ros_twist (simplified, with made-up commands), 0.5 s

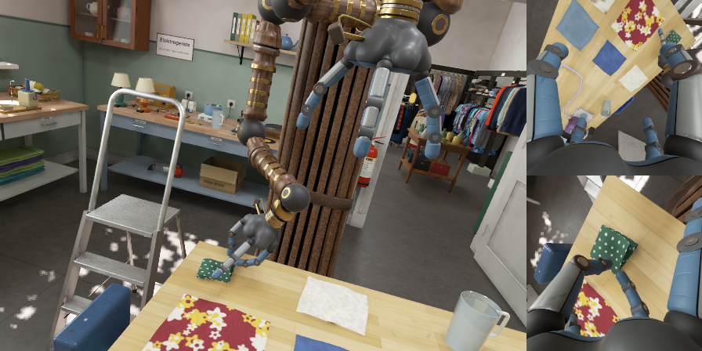R 434 -127 926, 3 -50 -86, 9 86 -50, 17, tips 0 -18 179, 144 0 160, 0 18 178, -145 0 158. L 682 147 1428, 0 0 -100, 0 -100 0, 195, tips 0 110 179, 110 0 179, 0 -110 179, -110 0 179. Camera 1272 141 1524, -91 -25 -34, -32 93 17

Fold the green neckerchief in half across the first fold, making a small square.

right_twist: {linear: {x: 0.028, y: -0.026, z: 0.036}, angular: {x: 0.45, y: -0.10, z: -0.50}}
right_gripper: {position: 0.016}
right_thumb: {thumb_x: 0.000, thumb_y: 0.000, thumb_z: 0.000}
right_index: {index_x: 0.000, index_y: 0.000, index_z: 0.000}
right_middle: {middle_x: 0.000, middle_y: 0.000, middle_z: 0.000}
right_ring: {ring_x: 0.000, ring_y: 0.000, ring_z: 0.000}
left_twist: {linear: {x: 0.000, y: 0.000, z: 0.000}, angular: {x: 0.00, y: 0.00, z: 0.00}}
left_gripper: {position: 0.195}
left_thumb: {thumb_x: 0.000, thumb_y: 0.000, thumb_z: 0.000}
left_index: {index_x: 0.000, index_y: 0.000, index_z: 0.000}
left_middle: {middle_x: 0.000, middle_y: 0.000, middle_z: 0.000}
left_ring: {ring_x: 0.000, ring_y: 0.000, ring_z: 0.000}
